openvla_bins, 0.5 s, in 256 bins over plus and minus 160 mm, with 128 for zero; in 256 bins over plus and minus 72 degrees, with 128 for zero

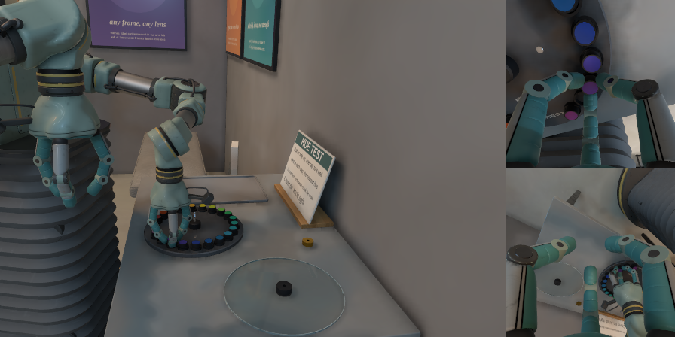R -277 34 587, -5 94 33, -21 -33 92, 39, tips 0 -28 147, 24 14 147, -24 14 147. L -193 165 896, -5 94 33, 32 32 -89, 16, tips 0 16 146, 14 -9 146, -13 -8 146. Base. Camera 491, 5 -94 -33

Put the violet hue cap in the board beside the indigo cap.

128 128 128 128 128 128 71 128 128 128 128 128 128 128 128 128 128 123 126 128 128 128 41 128 139 132 141 120 134 115 120 134 128 128 128
